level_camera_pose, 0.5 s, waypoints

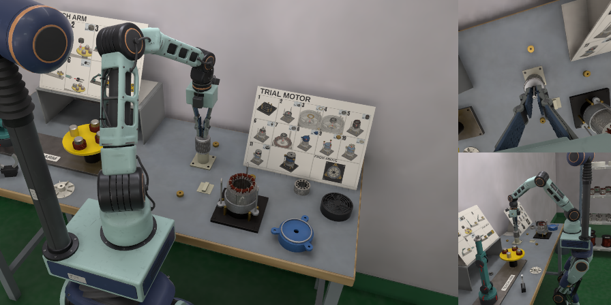R -67 909 1249, 0 100 0, 96 0 -28, 11. Base. Camera 1057, 2 63 78, 100 -3 0
R483727562500600500596500472011 B500500500

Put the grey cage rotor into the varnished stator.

R486705558501600501596500472000
